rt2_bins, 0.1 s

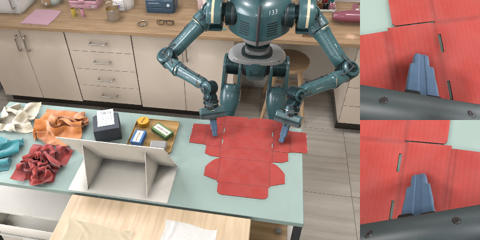R 536 -154 18, 53 18 -83, 33 -94 0, 0. L 538 144 19, 52 -20 -83, -36 -93 -1, 0. Base. Camera 1845 23 1273, -73 -19 -66, -19 98 -6

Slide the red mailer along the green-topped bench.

0 117 128 128 128 128 128 254 118 129 128 128 128 128 255 128 128 128
